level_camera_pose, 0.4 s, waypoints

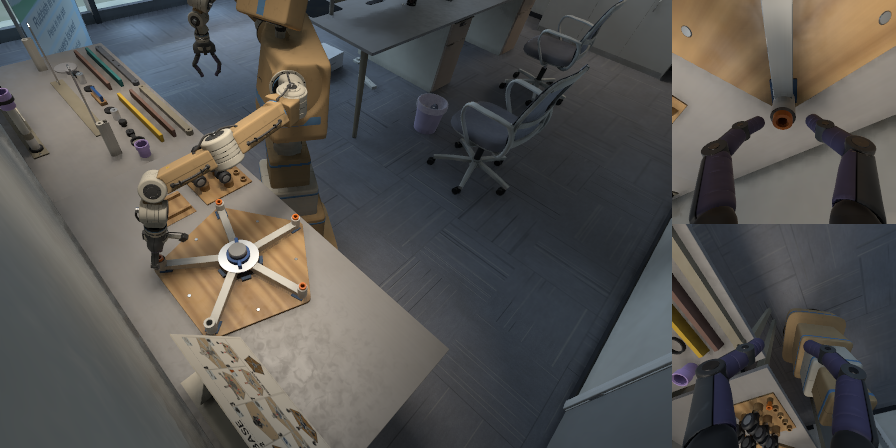R -500 878 1583, 0 100 0, 95 0 32, 46, tips 0 -31 146, 0 31 147. L -473 996 656, -23 97 2, 13 5 -99, 48, tips 0 34 146, 0 -31 146. Base. Camera 1067, 7 76 64, 100 -9 0
R375719646500600500595500532046t500500500i500500500 L382749414477597502513505401048t500500500i500500500 B500500500

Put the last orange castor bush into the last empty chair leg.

R375719646500600499595500532046 L383738426478598502513505401046t500498500
